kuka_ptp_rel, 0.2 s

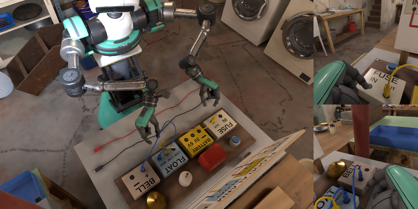R joints 105 24 -90 87 37 -101 145, 685 -122 124, 62 7 -78, 22 -97 8, 16, tips 15 25 124, 16 69 125, 6 43 74, -10 40 66, -22 39 59. L joints 116 49 -104 108 -139 77 -47, 657 196 114, 54 -24 -80, -56 -82 -13, 16, tips 15 -25 124, 15 -68 125, 7 -44 73, -10 -40 66, -21 -38 58. Torso joints 170. Base. Camera 1037 -317 982, -48 28 -83, 50 87 1

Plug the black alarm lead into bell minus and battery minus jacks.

R: PTP_REL {A1 2.24, A2 3.82, A3 -1.30, A4 3.09, A5 1.91, A6 1.55, A7 -12.40}
R: GRIP(16.8)
L: PTP_REL {A1 2.52, A2 -0.07, A3 -0.47, A4 0.05, A5 4.50, A6 2.14, A7 -10.27}
L: GRIP(16.3)
L: SET_middle({middle_x 0.0, middle_y -0.1, middle_z 1.6})
L: SET_little({little_x 0.0, little_y 0.4, little_z 1.0})
